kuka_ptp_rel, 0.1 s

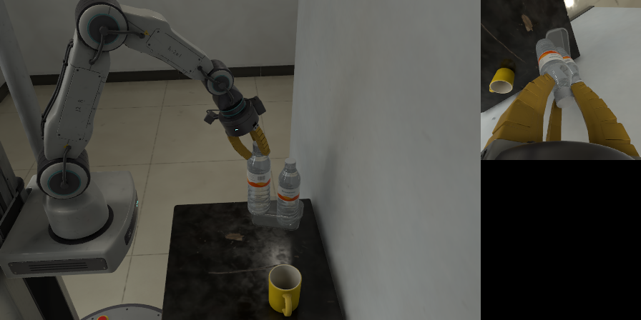R joints -17 19 113 24 30, 501 137 1064, 39 12 -91, 18 96 20, 32. Torso joints 537. Camera 426 -763 1695, 3 81 -59, 100 -5 -2

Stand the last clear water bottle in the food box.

PTP_REL {A1 -1.01, A2 1.65, A3 -2.25, A4 0.77, A5 -0.12}
GRIP(1.6)
